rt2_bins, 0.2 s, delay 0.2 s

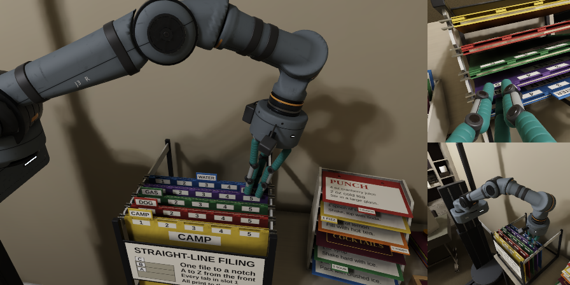R 618 191 278, -23 0 -97, -85 -49 20, 14. Camera 611 -329 674, -14 87 -47, 99 15 -2

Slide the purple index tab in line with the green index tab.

0 128 128 129 128 128 128 255
